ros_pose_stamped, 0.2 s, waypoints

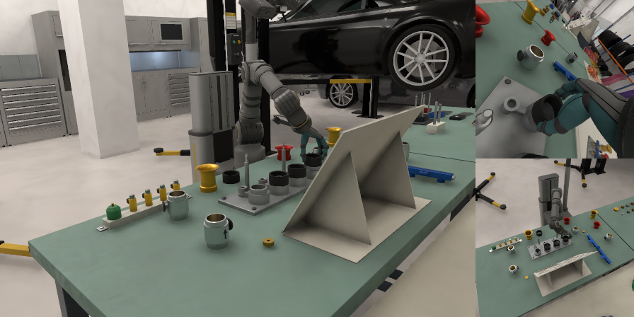R 436 -100 78, 0 0 -100, 34 94 0, 51, tips 13 8 105, 18 72 106, 4 72 105. Base. Camera 1095 -1092 419, -68 67 -28, 71 70 -4
pose: {position: {x: 0.4361, y: -0.1004, z: 0.0784}, orientation: {x: -0.170, y: -0.985, z: -0.002, w: 0.003}}
gripper: {position: 0.0512}
thumb: {thumb_x: 0.0128, thumb_y: 0.0077, thumb_z: 0.1047}
index: {index_x: 0.0177, index_y: 0.0715, index_z: 0.1058}
middle: {middle_x: 0.0036, middle_y: 0.0715, middle_z: 0.1052}
base: {forward: 0.0000, left: 0.0000, turn_left: 0.000}

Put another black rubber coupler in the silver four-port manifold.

pose: {position: {x: 0.4358, y: -0.1002, z: 0.0752}, orientation: {x: -0.170, y: -0.985, z: -0.002, w: 0.003}}
gripper: {position: 0.0514}
thumb: {thumb_x: 0.0129, thumb_y: 0.0078, thumb_z: 0.1047}
index: {index_x: 0.0177, index_y: 0.0710, index_z: 0.1058}
middle: {middle_x: 0.0036, middle_y: 0.0723, middle_z: 0.1052}
base: {forward: 0.0002, left: 0.0001, turn_left: 0.000}
